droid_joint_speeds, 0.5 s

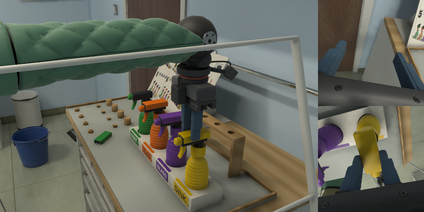R joints 115 47 -112 80 -73 89 11, 893 -400 197, 0 0 -100, 32 -95 0, 28. L joints 85 96 -88 137 27 -51 -107, 647 503 148, 91 10 -40, 12 -99 1, 78. Torso joints 566. Base. Camera 751 -969 498, 11 92 -38, 99 -12 0

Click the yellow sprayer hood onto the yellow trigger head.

[0.00, 0.00, 0.00, 0.00, 0.00, 0.00, 0.00, 0.59, 0.00, 0.00, 0.00, 0.00, 0.00, 0.00, 0.00, 0.29, 0.000, 0.000, 0.000, 0.000]
